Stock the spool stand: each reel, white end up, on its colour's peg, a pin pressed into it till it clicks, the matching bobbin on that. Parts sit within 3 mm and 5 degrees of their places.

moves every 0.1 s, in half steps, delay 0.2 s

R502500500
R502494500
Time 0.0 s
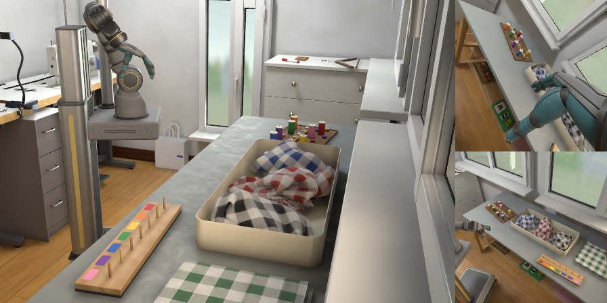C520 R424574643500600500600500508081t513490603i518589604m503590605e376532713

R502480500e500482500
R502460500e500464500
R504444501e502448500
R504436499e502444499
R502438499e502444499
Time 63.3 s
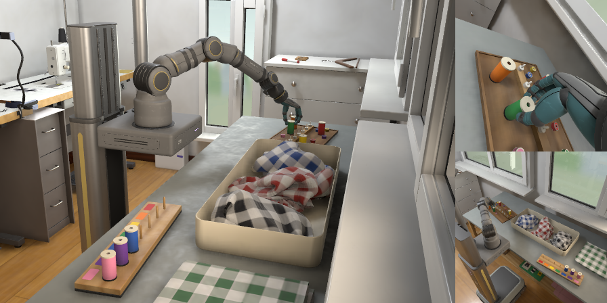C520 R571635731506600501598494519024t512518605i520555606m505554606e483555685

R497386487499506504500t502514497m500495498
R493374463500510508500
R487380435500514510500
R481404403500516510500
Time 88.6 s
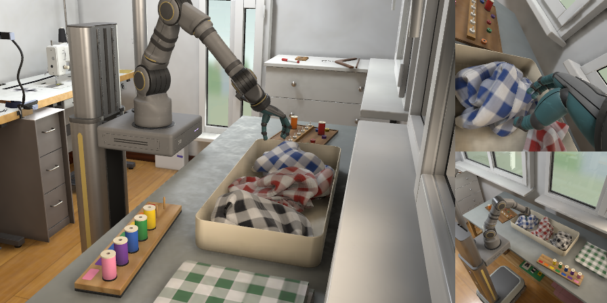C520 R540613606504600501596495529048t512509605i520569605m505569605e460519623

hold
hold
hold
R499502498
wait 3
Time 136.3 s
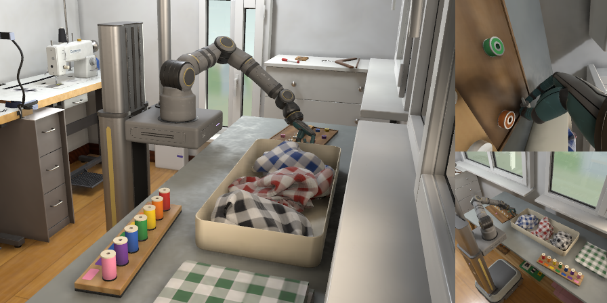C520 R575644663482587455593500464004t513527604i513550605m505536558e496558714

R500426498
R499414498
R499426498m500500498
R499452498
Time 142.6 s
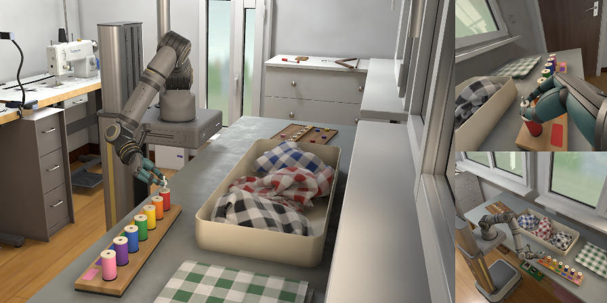C520 R459625533585548480477500403004t513527604i513550605m506538552e460547606

R502512500
R502512500
R502514500
hold
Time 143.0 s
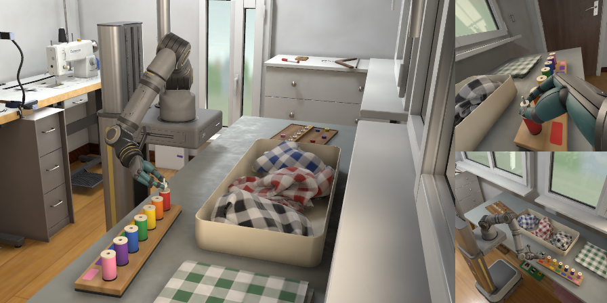C520 R459627533585548480477500403004t514528604i513550605m506538552e460548605

hold
hold
hold
Rt499507498i501493498
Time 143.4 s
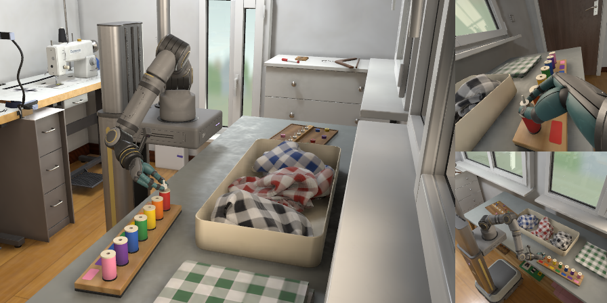C520 R459628533585548479477500403004t515528604i513550605m506538552e460549605

R502500500t499500500i500499500
Rt500499500i500501500
Rt500498500i500501500
Rt500498500i500502500
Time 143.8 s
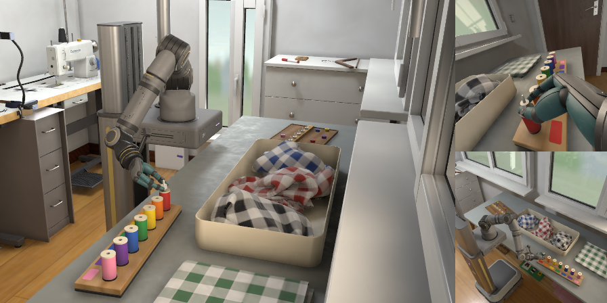C520 R458628533585548480477500403006t515526604i513552605m506538552e460549605

Rt500497500i500502500
Rt499494500i500506500m500499504
R502496500m500499503
R502476500t498497501m500498506
R502456500500500502500m500500505
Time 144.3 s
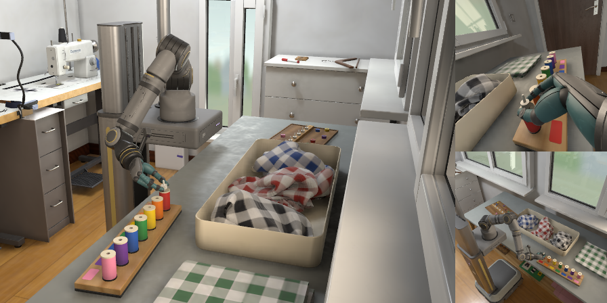C520 R459628533585548480477500403013t515521604i513557605m506537555e460549605

R502442500498494510500t499499500m500500505
R504440501496488517500m500501504
R504450501493480527500m500500502
R506458501492476533500m500500502
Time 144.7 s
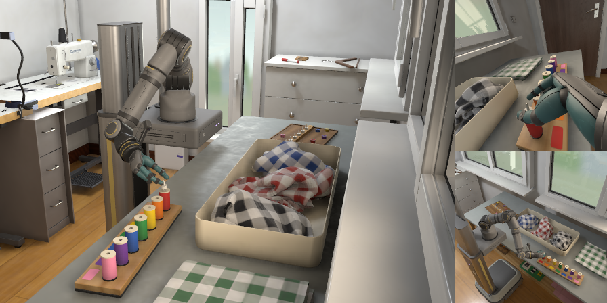C520 R459621533584552481479499402015t513520604i513559605m506536561e461543608

R508466502491474537500
R511470507490474539500
R514474510490474539500
R517476513492474539500
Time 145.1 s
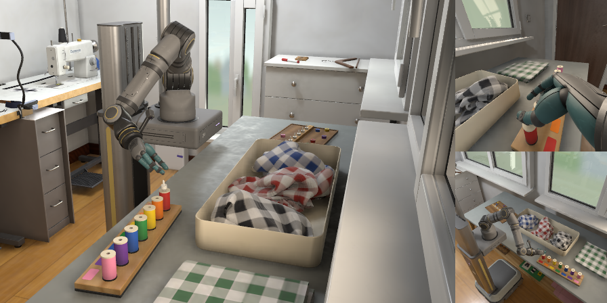C520 R459615534574566489493491401016t513519604i513559605m506536562e464539611

R519480513492474539500
R521482516492474539500
R520484517490472539500
R520486517490472539500
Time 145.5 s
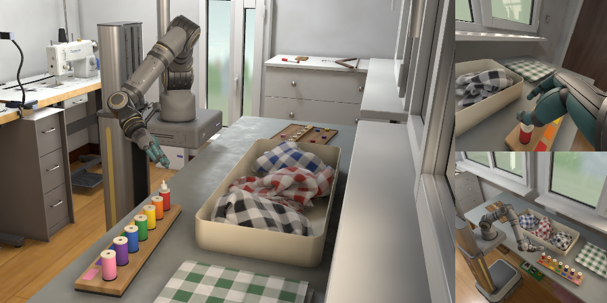C520 R462612536559581495511487401016t513519604i513559605m506536562e468535615

R522490520490472539500
R524492520492474539500e532482529
R526494521493474537500
R524494520493474537500
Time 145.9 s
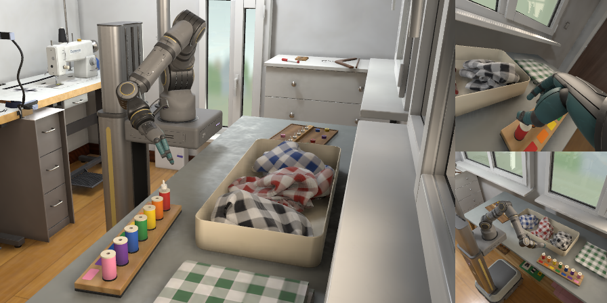C520 R464611540540592498529486405016t513519604i513559605m506536562e472531620

R524496520492474539500
R524496520490474539500
R526498521490474539500
R522498520491474537500
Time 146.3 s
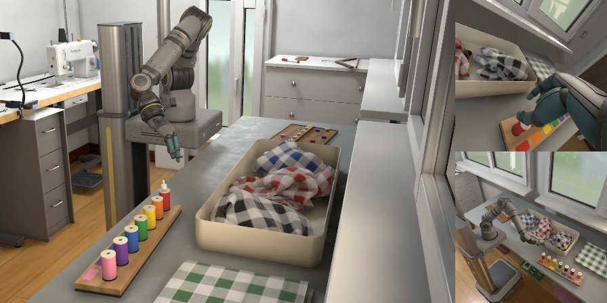C520 R467610543520598498545489411016t513519604i513559605m506536562e476528625

R517500515495482528500
hold
hold
hold
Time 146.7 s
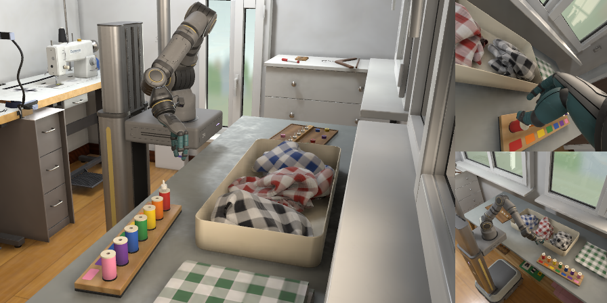C520 R470610546503600496556494417016t513519604i513559605m506536562e479526629

hold
Ri500502500
Rt499493502i501509502m499501510
Rt499483501i503519501m498510527
Rt500475499i506525499m498533539
Rt500477497i505521497m500550532
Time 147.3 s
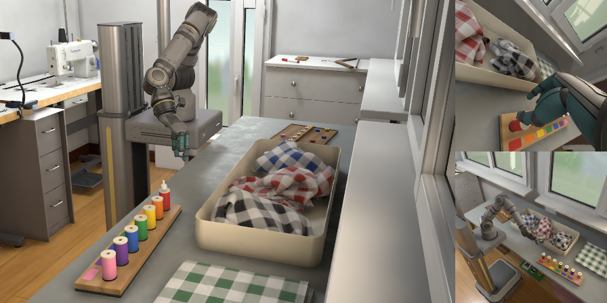C520 R470610546503600496556495418022t513516605i513564607m505536568e479526629

Ri504513498m502543517
Rt500492499m502526503
Rm501510499
hold
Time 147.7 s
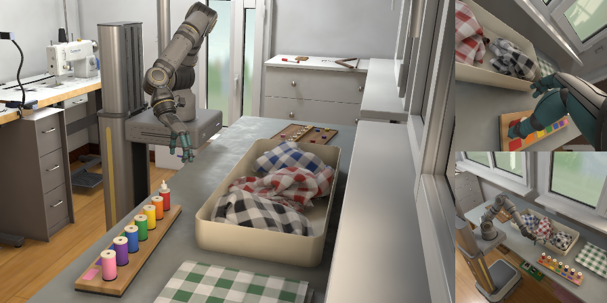C520 R470610546503600496556495418081t512491603i519589604m505583606e479526629

hold
R531500518500490500500t500510502i501495501m500495500
R563502538500482500500t500516501i501489500m500489500
R598502560500472500500t500515501i500489500m500488500
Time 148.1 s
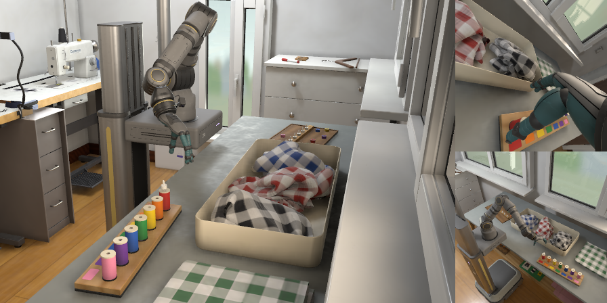C520 R470610546503600496557495418081t513491604i520586605m505588605e479526630

R616502572500468500500t500511500m500488500
R625502577500466500500t500511500i500493499m500488500e508474558
R629504580500466500500t500506500i500489500m500488500
R629504580500466500500t500505500i500495500m500495500
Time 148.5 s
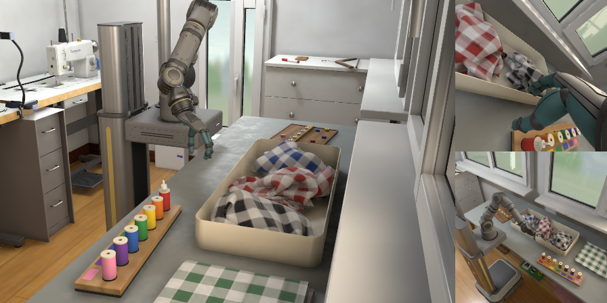C520 R487611557503600496570495428053t513508605i520574605m505573605e480521638

R627504579500464500500t500503500i500495500m500495500
R624504581500464498500i500499500m500499500
R623504584502464499500t501507499i500497499m500496499
R620504590502464500500t500500499i500499500m500499500
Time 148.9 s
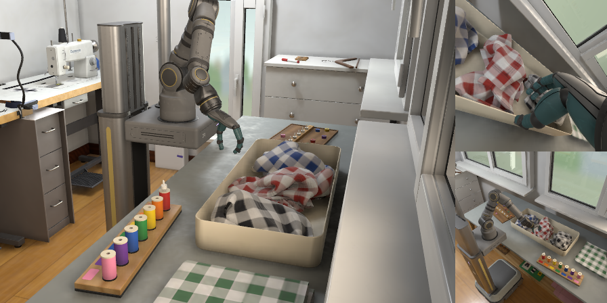C520 R508611570504600496582494444041t513513605i520566605m505566605e480518646

R617502593500464500500t500505499i500496499m500496499
R612502596500466500500t500498500i500499500m500500501
R609504601500466500500m500501500
R605504607500466500500i500501501
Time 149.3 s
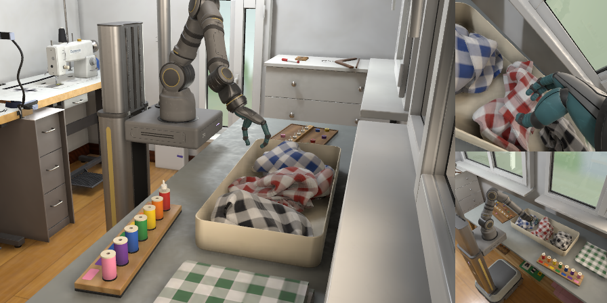C520 R525612583504600497591495459035t513516604i520564605m505563605e481517650

R600504610500464500500
R595502614500464498500e513500530
R590500617502464499500
R585502622502464499500
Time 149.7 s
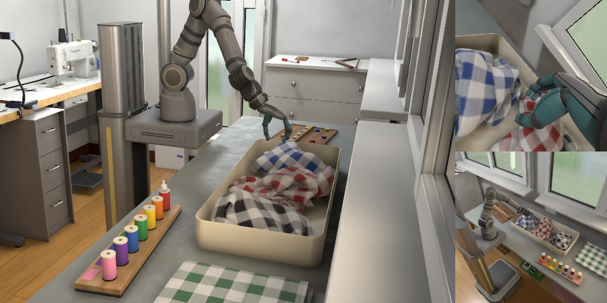C520 R544613602505600498598495480038t513514604i520565606m505565605e482517655

R580502625502464500500
R573502628500466500500
R568500630500466500500
R564500633500466498500
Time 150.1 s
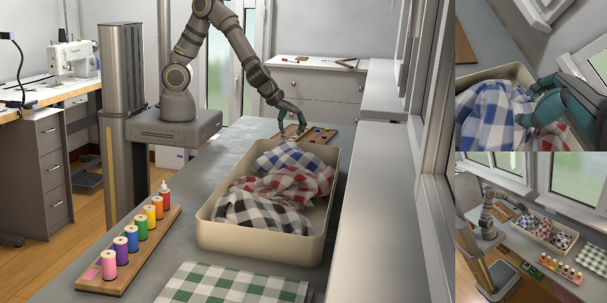C520 R557613623505600500600495500038t513514604i520564606m505565605e484517660

R557500636500464500500
R552502639500464500500
R547500642500464500500
R543500643502466499500
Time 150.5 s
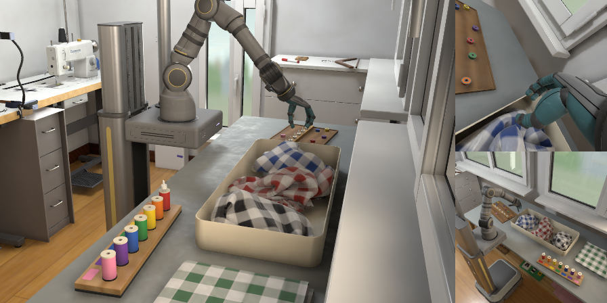C520 R567613645505600500598495520038t513514604i520564606m505565605e486518664

R538498644502466499500e516512537
R534500645502466500500
R532500644500464500500
R532500644500464500500
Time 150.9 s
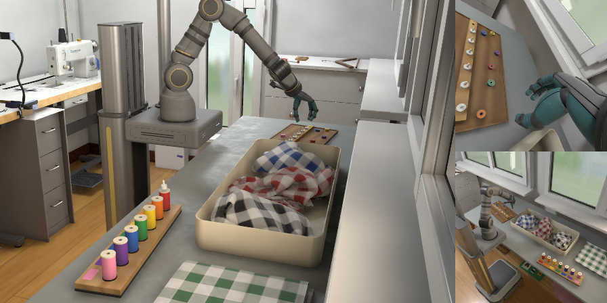C520 R573613669505600502592495538038t513514604i520564606m505565605e488520670

R532500644500464498500
R532500644500466500500
R532500644500466500500
R532502644502466500500e534540554
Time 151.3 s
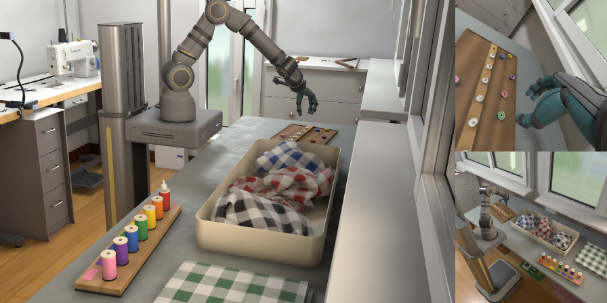C520 R579614693504600502583495556038t513514604i520564606m505565605e492523676

R533508642502464499500
R531522640502464499500
R530538635500464498500
R528566620500466500500
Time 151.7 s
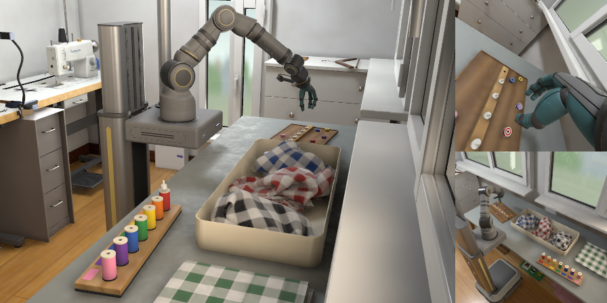C520 R584615717504600503570495571038t513514604i520564606m505565605e499531685

R522586600500468500500
R515594565502474500500
R510584535502480499500
R505556512
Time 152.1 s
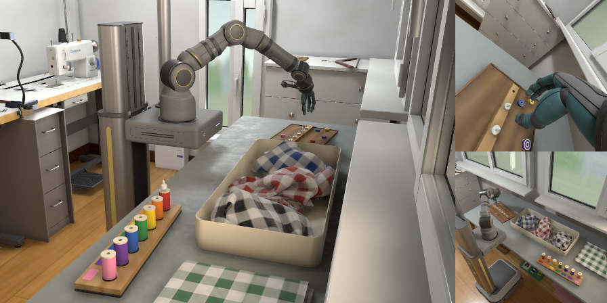C520 R587625734503600503557496582038t513514604i520564606m505565605e505541690

hold
R500508498
hold
hold
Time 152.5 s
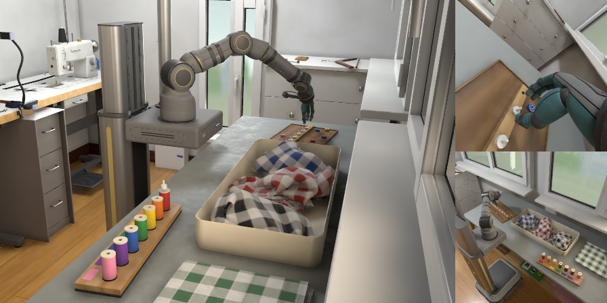C520 R588634737503600504551495586038t513514604i520564606m505565605e511550691

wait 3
R499498498
hold
R497498497
R499498498
hold
hold
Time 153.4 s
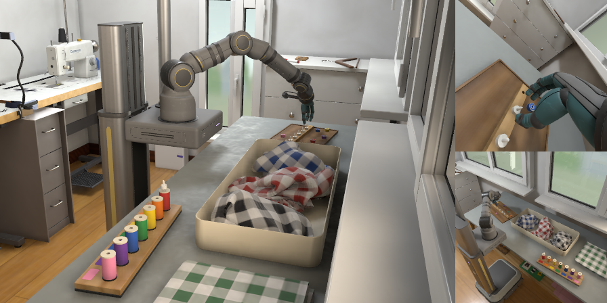C520 R588634736503600504551495586038t513514604i520564606m505565605e510550691

R500518498t500502500i500496499m500498500
R503534497t500505500i500494499m500496500e509524506
R503544497i500495500m500496500
R500538498t500504500i500496500m500496500
R499524498t500503500i500496500m500496500
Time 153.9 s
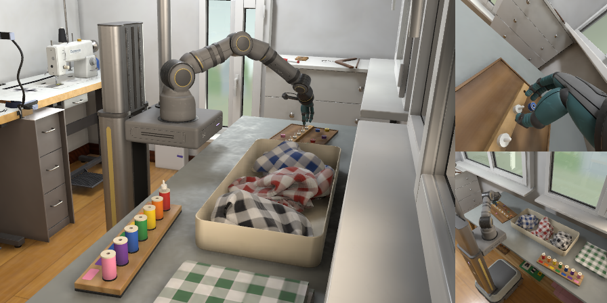C520 R588637736503600504552495586032t513517604i520560605m505562605e512553691

Rt500503500i500495500m500496500
R500502498t500503500m500496500
Rt499503500i500496500m500496500
Rt499504500i500495500m500496500
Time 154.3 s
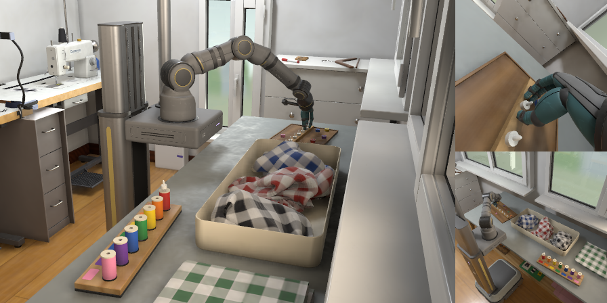C520 R588641736503600504551495586024t513520604i520555605m505558605e512555691

Rm500496500
Rt500504500i500495500m500496500
Rt500504500i500495500m500496500
Rt500504500i500499500m500496500
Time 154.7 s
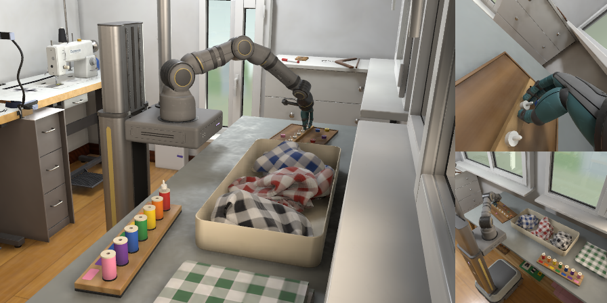C520 R588641736503600504551495586016t513523604i520551605m505553605e512555691

R500498498t500505500i500501500m500496500
R500490498t500505500
R500480498t500505499i499495499m500498499
R500468498t501509497i499492498m500496498
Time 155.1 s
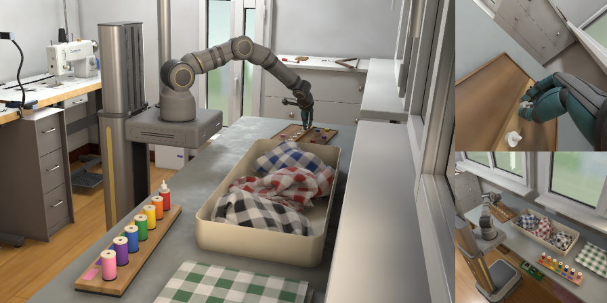C520 R588641736503600504551495586011t513526605i520550606m505550606e512555691

R499460498i499493498m500496497
R499452498t501510496m500495497
R499446498
R500456498m500496498
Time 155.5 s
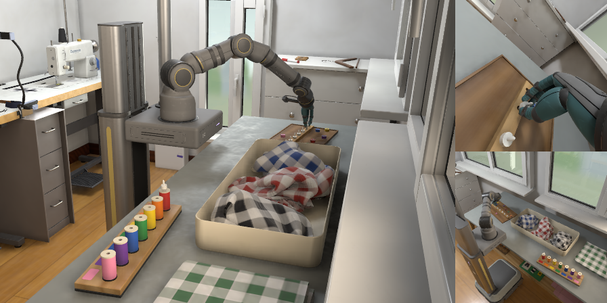C520 R588637736503600504551495586009t513527604i520548605m505549605e511551691

Rt501510497
hold
Rt501511497
Rm499495498
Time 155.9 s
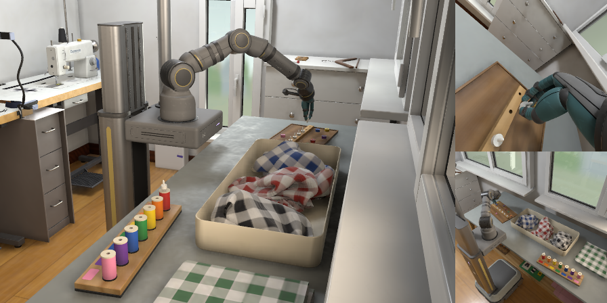C520 R588630736503600504551495586009t513527604i520548605m505549605e509548691

Ri499494498
R500480494502504500500
R497448487502510500500t501511497
R492418465502518500500t501512496i498494498
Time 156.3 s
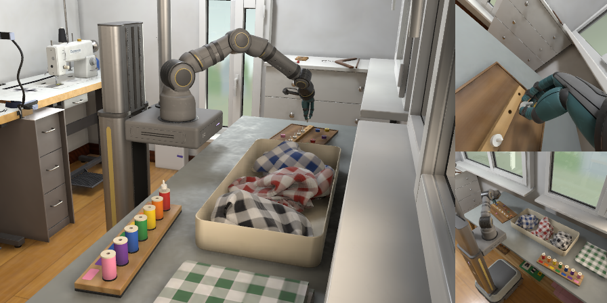C520 R588630736503600504551495586008t513528604i521548605m505549605e509548691

R485404436500524500500t501513496i498493498m500494498
R478412406500528502500e445416472
R472432382500528502500t501514495i498492497m500493497e446422462
R469454367500528502500e449432456
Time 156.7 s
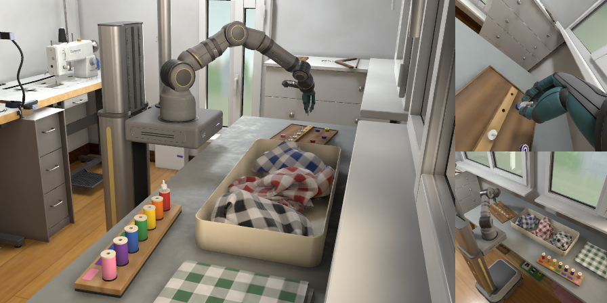C520 R587618730504600505560494580008t513528604i520547606m505549605e503536688

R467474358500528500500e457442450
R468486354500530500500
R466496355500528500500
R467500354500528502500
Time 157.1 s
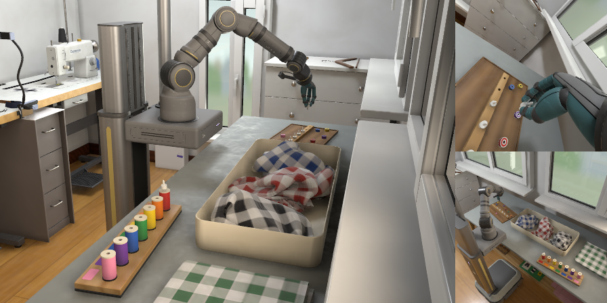C520 R583611712504600504570494571007t512528604i520547606m505549605e497528682

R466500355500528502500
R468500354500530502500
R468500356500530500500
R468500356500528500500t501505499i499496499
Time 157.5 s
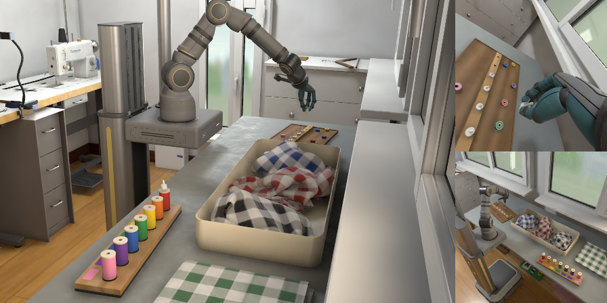C520 R577610685504600504582494557000t513535602i519543604m505545603e490521672

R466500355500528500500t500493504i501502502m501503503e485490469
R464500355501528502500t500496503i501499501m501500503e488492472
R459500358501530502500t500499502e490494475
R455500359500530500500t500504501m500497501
